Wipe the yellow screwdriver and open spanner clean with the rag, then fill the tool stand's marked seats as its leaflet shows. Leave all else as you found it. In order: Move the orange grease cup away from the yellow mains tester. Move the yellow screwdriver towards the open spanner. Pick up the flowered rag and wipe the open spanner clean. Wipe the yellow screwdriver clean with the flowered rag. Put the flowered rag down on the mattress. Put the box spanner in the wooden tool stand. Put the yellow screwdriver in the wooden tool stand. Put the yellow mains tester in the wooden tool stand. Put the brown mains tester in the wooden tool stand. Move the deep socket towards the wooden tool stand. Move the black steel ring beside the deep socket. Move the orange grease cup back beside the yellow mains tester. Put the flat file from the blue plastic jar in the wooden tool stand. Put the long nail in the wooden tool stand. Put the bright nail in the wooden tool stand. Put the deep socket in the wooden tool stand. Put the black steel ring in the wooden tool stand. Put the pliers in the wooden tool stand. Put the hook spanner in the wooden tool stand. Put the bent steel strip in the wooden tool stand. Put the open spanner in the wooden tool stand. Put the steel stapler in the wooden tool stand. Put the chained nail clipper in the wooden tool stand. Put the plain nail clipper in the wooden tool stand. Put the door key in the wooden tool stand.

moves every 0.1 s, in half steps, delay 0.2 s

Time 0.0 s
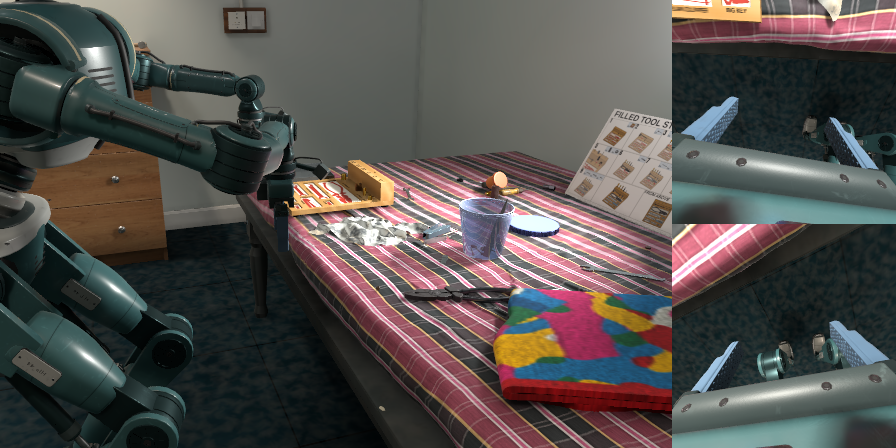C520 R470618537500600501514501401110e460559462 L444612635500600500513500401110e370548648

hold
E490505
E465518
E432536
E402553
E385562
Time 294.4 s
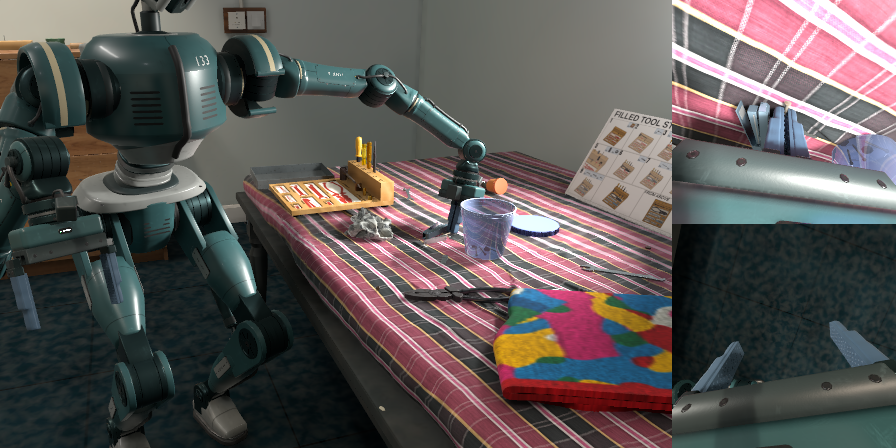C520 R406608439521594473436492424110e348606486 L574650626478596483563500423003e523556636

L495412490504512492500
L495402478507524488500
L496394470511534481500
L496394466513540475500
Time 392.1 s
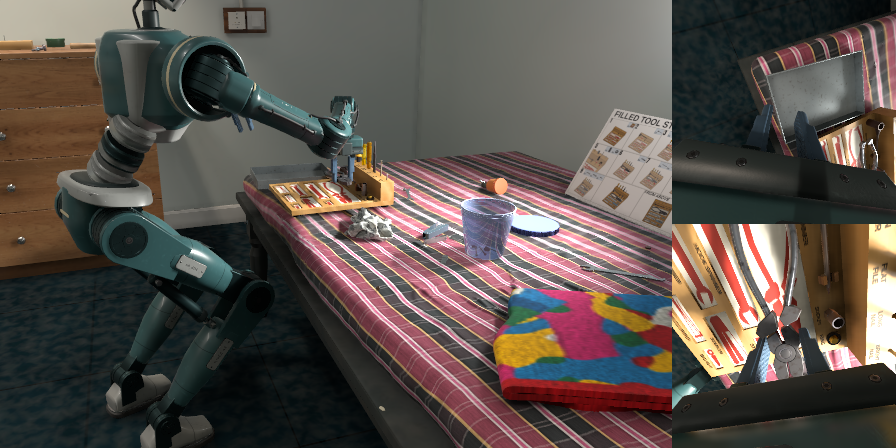C520 R503633690500600499596500529037e491583617 L424608758526594522595479477028e334562750

R499514510
hold
hold
R504510493494500498500
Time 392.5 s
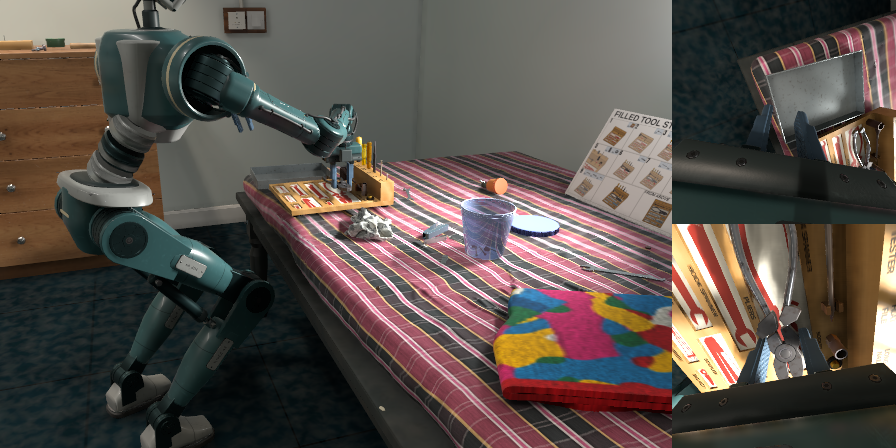C520 R503637693500600500595500530037e489584620 L424608758526594522595479477028e334562750

R506522487489500496500
R504520493
R501514498
R499508504
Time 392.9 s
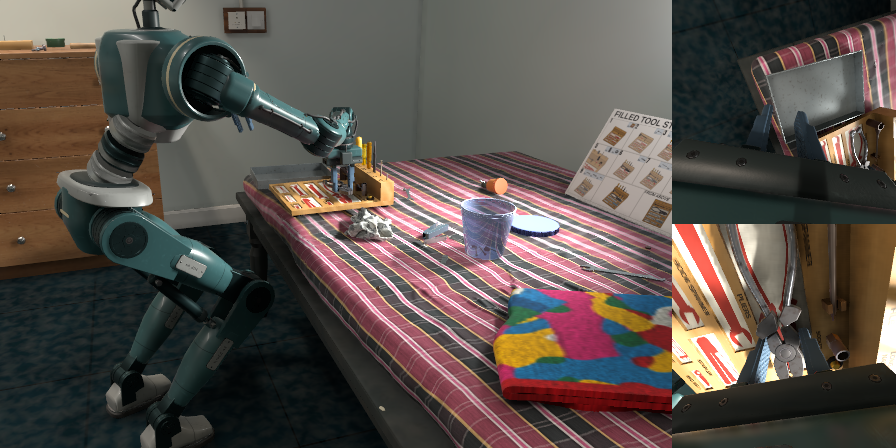C520 R504641692502600495595500530037e488584621 L424608758526594522595479477028e334562750

R498504508498500499500
hold
hold
hold
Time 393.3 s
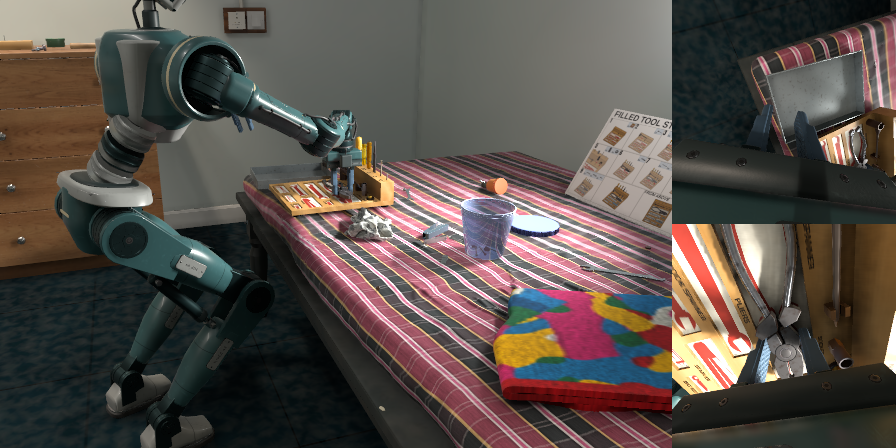C520 R503642693502600494595500530037e487584623 L424608758526594522595479477028e334562750

R498500499
R497506501504500501500
R499510502506500502500
R500510500506500502500
R500510500506500502500
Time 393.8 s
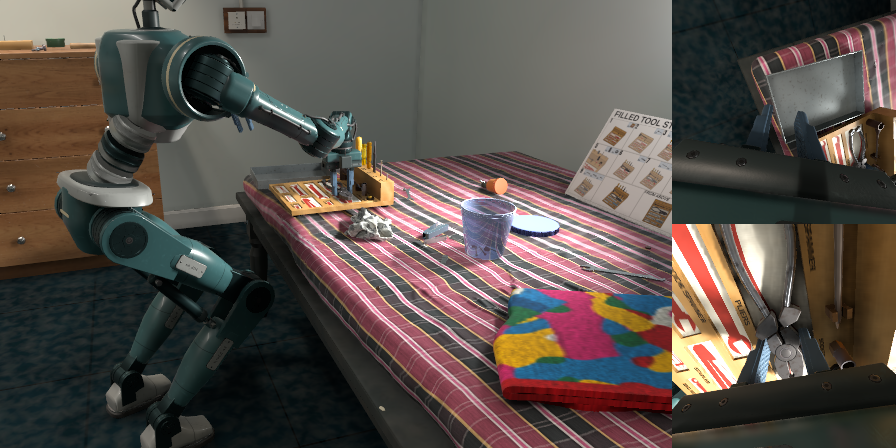C520 R503643693502600496595500530037e487585622 L424608758526594522595479477028e334562750

R500510500504500501510
R500500500500500500506
hold
R496500499498500499500
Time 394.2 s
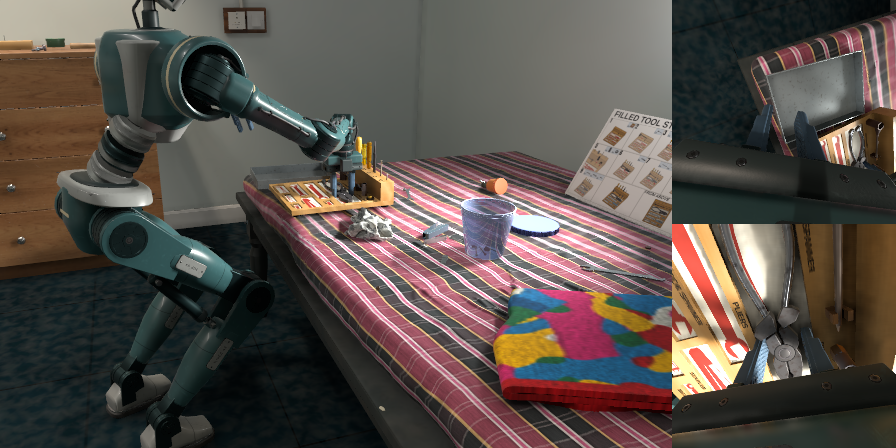C520 R504645693501600500595499530043e487586620 L424608758526594522595479477028e334562750

R498500499
hold
hold
R498470499
R498438499
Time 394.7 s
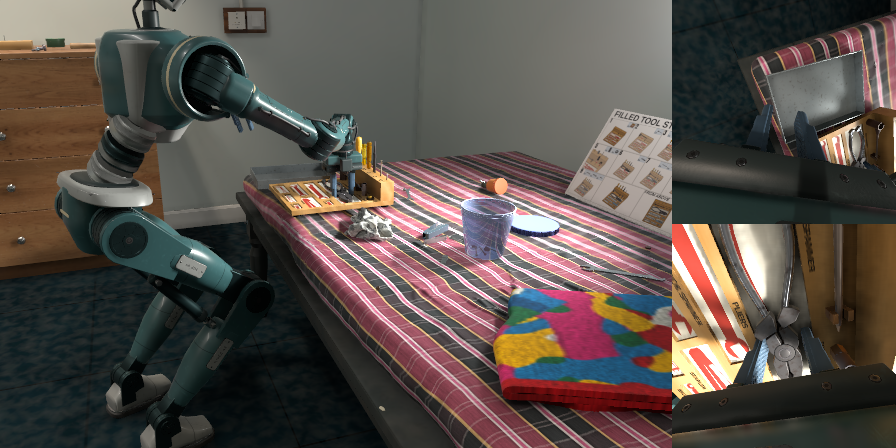C520 R504645693501600500595499530043e487586620 L424608758526594522595479477028e334562750

R499412502
R500404500
R500392500
R500388500
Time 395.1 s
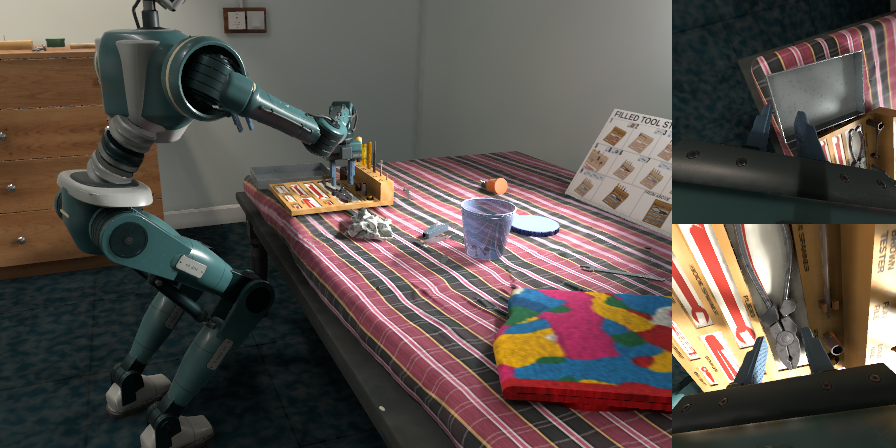C520 R503630693501600500595499530043e490581620 L424608758526594522595479477028e334562750

R500388500e522440509
R502390501e527420507
R502390501e526406504
R500388500e520400502
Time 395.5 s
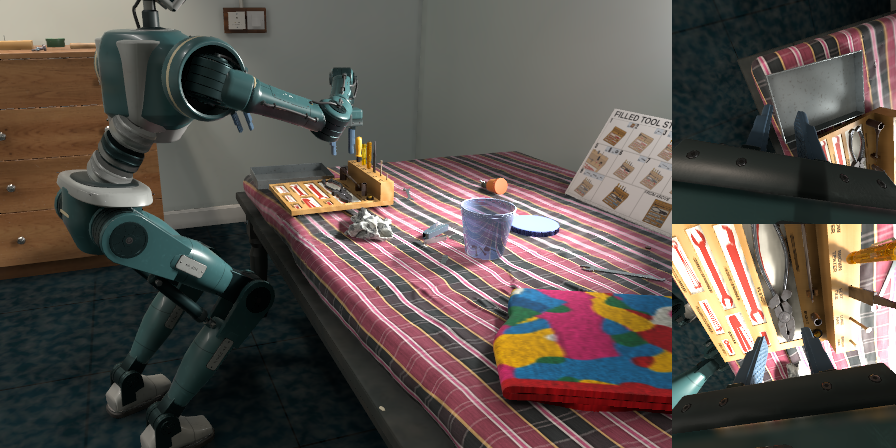C520 R503606693501600500595499530043e495567621 L424608758526594522595479477028e334562750

R500388500e513400500
R500398500e505404504 Le500502500
R500436500e500440500
R500478500
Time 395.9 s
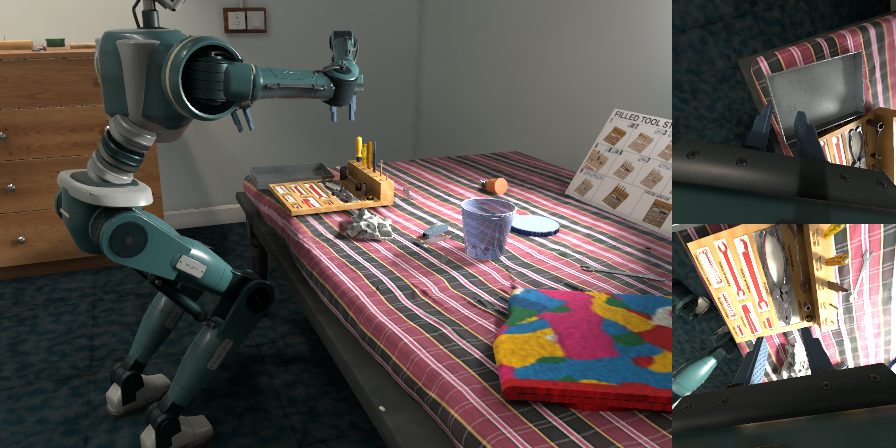C520 R503584693501600500595499530043e498551622 L424608758526594522595479477028e334562750

hold
hold
hold
B498498503
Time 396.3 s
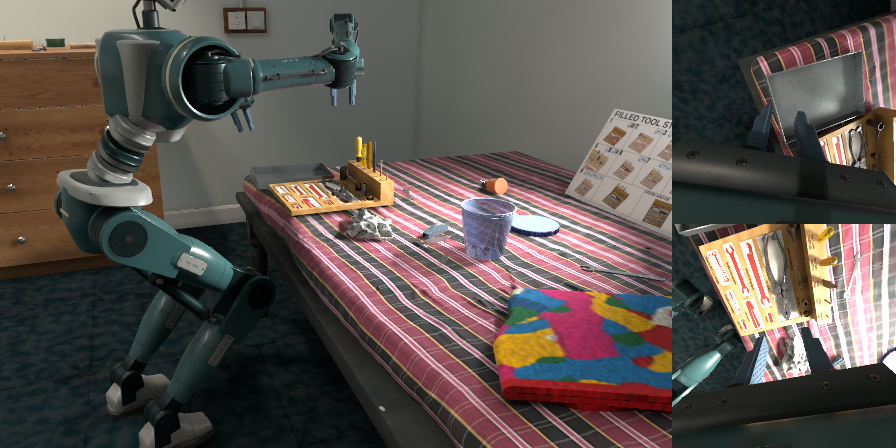C520 R503576693501600499595499530043e498543622 L424608758526594522595479477028e334562750

B494495509
B490491515
B486487521
B482483526
B478480532
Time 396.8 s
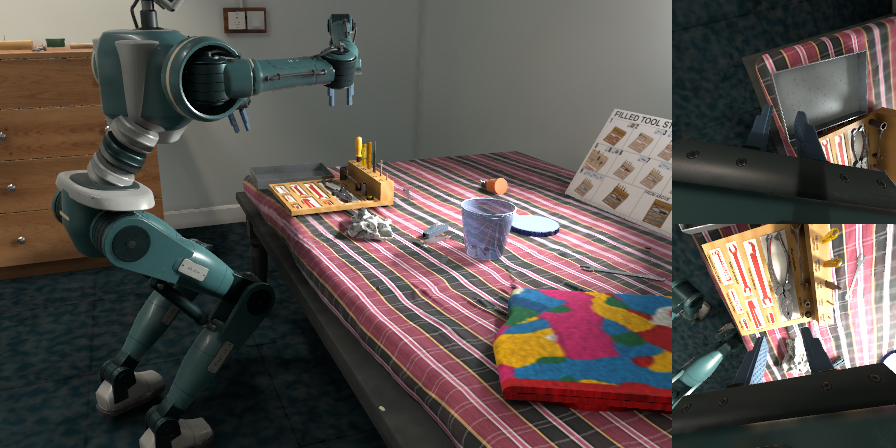C520 R501576693501600499595499532043e498543622 L420608756526594523596479479028e330562745

B474477537
B472474542
B469471546
B467468550
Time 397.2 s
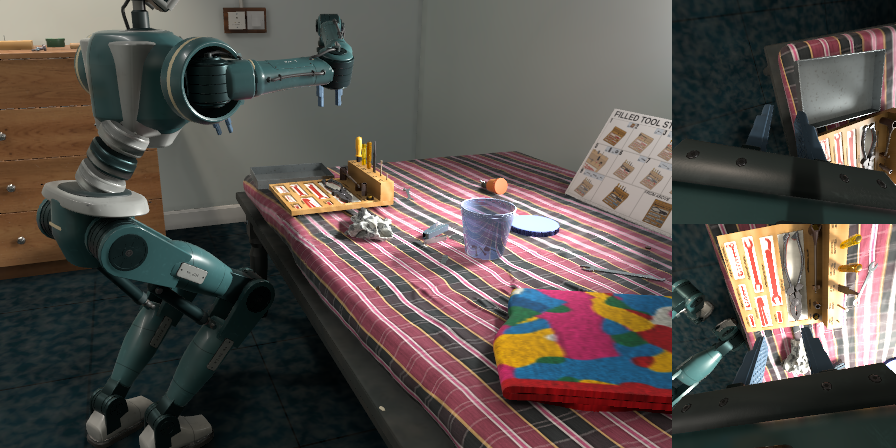C520 R492576692501600499591499541043e496543620 L405608746523594525597479489028e317562727

B464465554
B463464557
B461462559
B460461561
